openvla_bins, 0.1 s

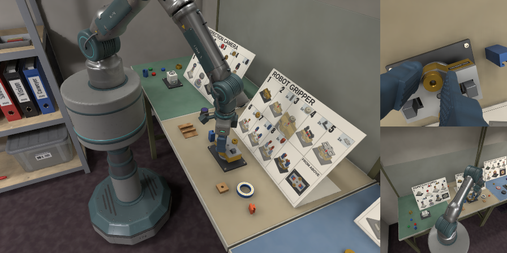R 118 58 928, 3 69 73, 19 -72 67, 27. Base. Camera 706, 0 -77 -63

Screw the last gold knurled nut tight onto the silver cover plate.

126 128 127 129 95 100 75 128 128 128
